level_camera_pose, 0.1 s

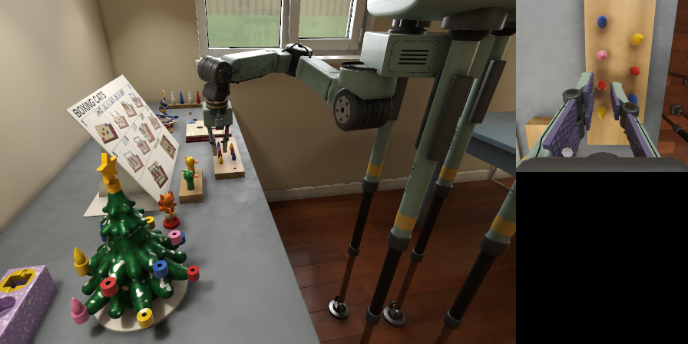R -122 358 822, -3 98 20, 98 0 19, 21. Base. Camera 422, 0 48 88, 100 -1 0
R469589455497598520598500519021 B500500500

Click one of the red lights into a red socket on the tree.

R469593456496598520598500519021
